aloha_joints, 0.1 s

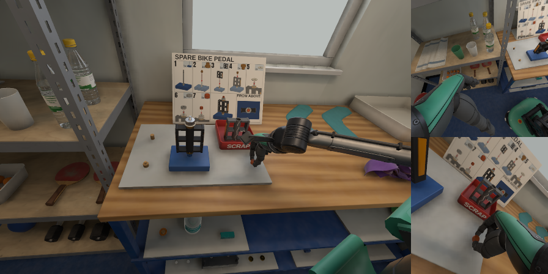R joints 98 103 -104 134 44 -61 69, 407 -399 880, 2 -1 -100, 91 -41 2, 4, tips 15 31 124, 18 56 125, 7 43 68, -10 40 60, -21 40 55. L joints 92 71 -34 96 103 -115 32, 401 345 1209, -31 -28 -91, -95 13 29, 96, tips 15 12 123, 21 -106 124, 4 -106 125, -13 -107 122, -28 -104 102. Torso joints 228. Base. Head -28 32. Camera 143 -43 1290, 67 -40 -63, -47 -88 7
[1.609, 1.245, -0.594, 1.675, 1.794, -2.003, 0.560, 1.00, 0.015, 0.012, 0.123, 0.021, -0.106, 0.124, 0.004, -0.106, 0.125, -0.013, -0.107, 0.122, -0.028, -0.104, 0.102, 1.709, 1.803, -1.821, 2.339, 0.763, -1.066, 1.201, 0.04, 0.015, 0.031, 0.124, 0.018, 0.056, 0.125, 0.007, 0.043, 0.068, -0.010, 0.040, 0.060, -0.021, 0.040, 0.055, 0.228, 0.000, 0.000, 0.000, -0.490, 0.551]

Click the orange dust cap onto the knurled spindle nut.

[1.608, 1.245, -0.595, 1.675, 1.794, -2.002, 0.559, 1.00, 0.015, 0.012, 0.123, 0.021, -0.106, 0.124, 0.004, -0.106, 0.125, -0.013, -0.107, 0.122, -0.028, -0.104, 0.102, 1.752, 1.795, -1.719, 2.364, 0.883, -1.170, 1.146, 0.00, 0.017, 0.048, 0.119, 0.019, 0.041, 0.119, 0.007, 0.043, 0.065, -0.010, 0.041, 0.057, -0.021, 0.041, 0.053, 0.228, 0.000, 0.000, 0.000, -0.490, 0.552]
